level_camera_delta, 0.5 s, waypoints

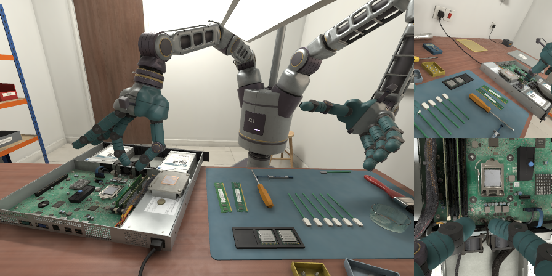R -222 281 519, -21 95 -23, -97 -17 16, 19, tips 0 -27 234, 37 160 210, 0 20 234, -37 160 210. L 402 151 523, -83 7 -55, -54 -38 75, 202, tips 0 120 232, 37 -117 234, 0 -117 234, -37 -117 234. Camera 358, 1 36 93, 100 -4 0

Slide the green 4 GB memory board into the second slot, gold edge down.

R500500501500500500496t500504498i500506495m500500500r500506495 L500501499500500500500
